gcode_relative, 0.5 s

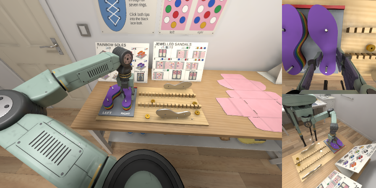R 638 105 78, 0 0 -100, 1 -100 0, 42. Base. Head 3 45. Camera 237 4 497, 71 4 -71, 5 -100 0

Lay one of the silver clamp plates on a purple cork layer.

G91 G1 X0.1 Y0.0 Z0.4 A0.0 B0.2 C0.0 S52.6
